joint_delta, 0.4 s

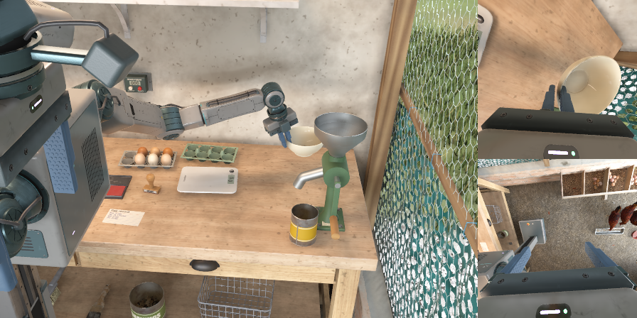R joints 11 145 78 -37 111 172, 353 -528 1645, 0 0 -100, 0 -100 0, 110. L joints 24 54 73 45 -85 -77, 586 702 1032, 28 15 -95, 85 43 31, 10. Torso joints 876. Camera 546 -823 1897, -7 85 -53, 100 9 0

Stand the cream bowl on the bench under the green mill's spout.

R500499500499500500500 L356471640502557549490
